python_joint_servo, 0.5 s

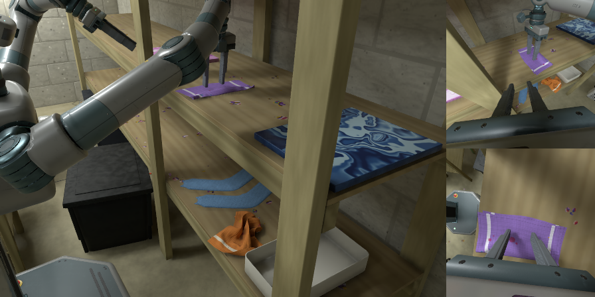R joints 116 9 -95 54 -64 98 -40, 709 -27 507, 1 14 -99, 100 -5 0, 56. L joints 147 52 -95 130 100 -71 -118, 490 156 628, 70 -31 -64, -40 -92 0, 36. Torso joints 469. Base. Camera 66 -1037 878, 49 73 -47, 83 -56 0
right.servo_j([2.026, 0.160, -1.656, 0.937, -1.109, 1.716, -0.701])
right.gripper.move(0.056)
left.servo_j([2.560, 0.907, -1.650, 2.271, 1.745, -1.237, -2.068])
left.gripper.move(0.036)
torso.move(0.469)
base.move(0.000, 0.000, 0.000)

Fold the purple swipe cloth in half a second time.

right.servo_j([2.006, 0.178, -1.659, 0.978, -1.119, 1.689, -0.687])
right.gripper.move(0.042)
left.servo_j([2.558, 0.906, -1.651, 2.269, 1.744, -1.237, -2.069])
